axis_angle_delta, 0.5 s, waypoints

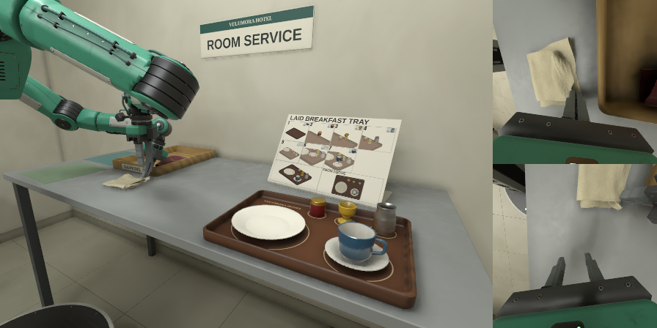R 372 -268 126, -1 0 -100, 94 34 -1, 39. L 477 -122 24, -42 10 -90, 87 -23 -43, 2. Base. Camera -182 -993 335, 83 49 -25, 51 -86 0

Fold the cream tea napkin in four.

right position: 0.0 0.0 0.0; rotation: -0.73 -0.43 0.53 0.3
left position: 0.4 0.0 0.2; gripper: 1.4
base: 0.0 0.0 0.0
